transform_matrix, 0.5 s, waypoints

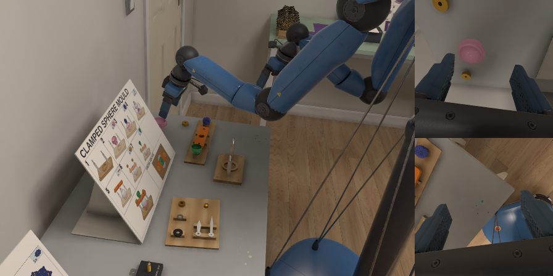R 442 -54 973, 28 13 -95, -20 -96 -19, 94. L 653 243 917, 34 1 -94, -31 95 -10, 76. Base. Camera -255 1157 1623, 52 -66 -54, -76 -65 6
right matrix: 0.939 -0.198 0.281 0.442 -0.241 -0.962 0.126 -0.054 0.246 -0.186 -0.951 0.973; gripper: 0.094
left matrix: -0.889 -0.309 0.339 0.653 -0.324 0.946 0.013 0.243 -0.325 -0.098 -0.941 0.917; gripper: 0.076
base: 0.000 0.000 0.000

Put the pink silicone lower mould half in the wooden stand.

right matrix: 0.939 -0.198 0.281 0.442 -0.241 -0.962 0.127 -0.054 0.245 -0.187 -0.951 0.973
left matrix: -0.941 0.040 0.336 0.697 0.037 0.999 -0.015 0.232 -0.336 -0.002 -0.942 0.872
